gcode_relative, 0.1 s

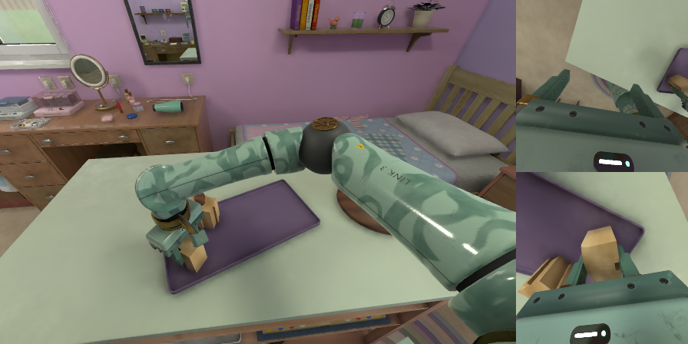R 445 45 915, 0 1 -100, -69 73 0, 49. L 490 417 1113, 0 0 -100, 0 -100 0, 110. Base. Camera 150 -29 1371, 72 -26 -65, -34 -94 0

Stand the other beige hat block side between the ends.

T1 G91 G1 X-0.1 Y-0.9 Z7.0 A0.0 B0.0 C0.0 S38.8
